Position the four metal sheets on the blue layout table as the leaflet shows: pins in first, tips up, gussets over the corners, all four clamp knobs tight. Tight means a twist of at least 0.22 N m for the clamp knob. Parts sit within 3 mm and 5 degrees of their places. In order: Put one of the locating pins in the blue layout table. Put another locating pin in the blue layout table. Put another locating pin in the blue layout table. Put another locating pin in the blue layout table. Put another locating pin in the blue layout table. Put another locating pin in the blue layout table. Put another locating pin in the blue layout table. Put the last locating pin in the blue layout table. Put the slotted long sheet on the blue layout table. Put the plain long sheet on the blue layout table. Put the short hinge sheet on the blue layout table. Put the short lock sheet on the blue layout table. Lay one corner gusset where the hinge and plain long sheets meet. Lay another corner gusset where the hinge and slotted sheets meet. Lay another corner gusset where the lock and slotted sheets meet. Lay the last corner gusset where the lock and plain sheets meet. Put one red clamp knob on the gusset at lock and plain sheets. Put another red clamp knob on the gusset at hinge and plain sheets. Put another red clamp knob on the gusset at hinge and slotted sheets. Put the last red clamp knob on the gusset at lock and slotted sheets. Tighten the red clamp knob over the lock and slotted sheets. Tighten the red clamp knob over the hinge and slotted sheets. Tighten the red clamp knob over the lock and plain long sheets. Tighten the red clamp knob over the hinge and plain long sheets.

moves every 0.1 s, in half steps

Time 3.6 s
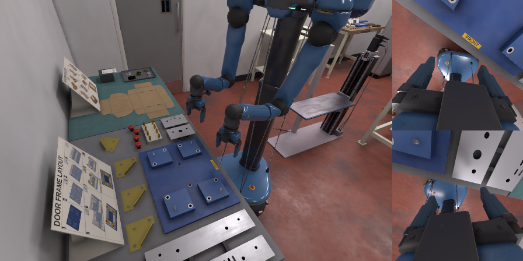C540 R504688499500600500424500566094e553655557 L543688433500600500425500566094e610648473

hold
L509496495499498502500
L525488489496496505500
L548478480492490506500
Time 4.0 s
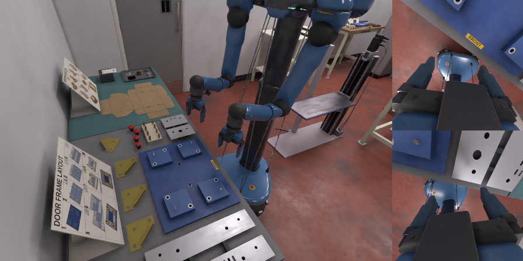C540 R504689499500600500424500565094e553655557 L547687431498600498423500564094e612649474

L572468466488484508500
L590460458485482511500
L599456453483480512500
L603454451481478510500
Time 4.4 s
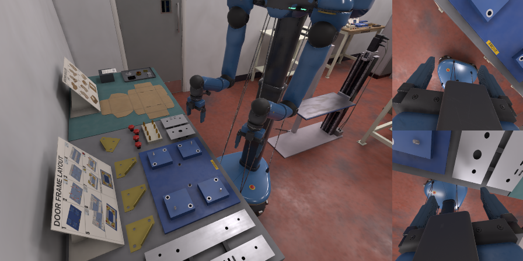C540 R504688499500600500424500565094e553655557 L567677421490598485414499552094e625653478

L606452451480478509500
L605452449480478509500
L605452449480478509500
L608452449479478506500
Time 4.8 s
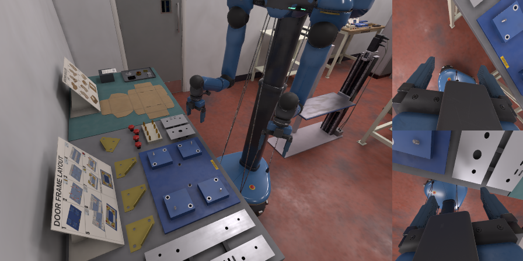C540 R504688499500600500424500565094e553655557 L591667410487594469407499537094e634655485

L609452447479478506500
L609452447478478505500
L609450447478478505500
L605452452479480503500
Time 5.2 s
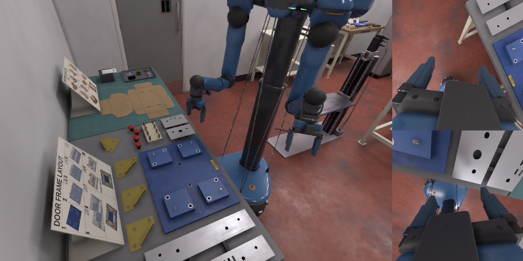C540 R504688499500600500424500565094e553655557 L615656399489587452402499521094e638655488

L597458456480480502500
L578466463484484500500
L553474474487490500500
L530484483493492499500
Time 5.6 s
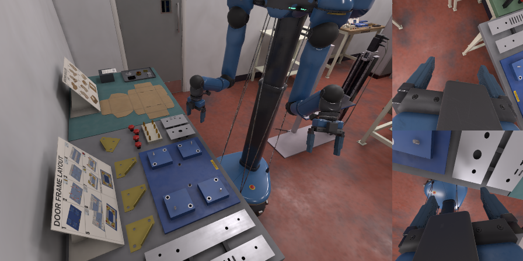C540 R504688499500600500424500565094e553655557 L630649393493581442401499511094e638655486

L511494493
L501500498498500499500
hold
hold
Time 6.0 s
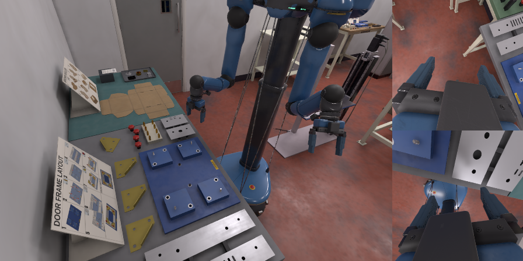C540 R504688499500600500424500565094e553655557 L630649392494581442401500511094e638655486

B501500500
B505500501
B511501502
B516501504
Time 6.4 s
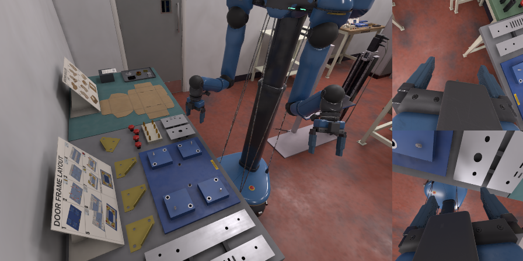C540 R503688497500600500424500565094e552655555 L630649390494581441401500510094e637655484

L497502495 B520502505
B525502505
B529502506
B532502507
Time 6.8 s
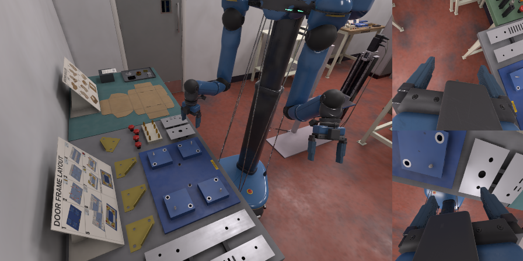C540 R496688485500600500423500564094e545655545 L625649381495581441400500508094e632655476

B534503508
B536503508
B538503508
B539503508
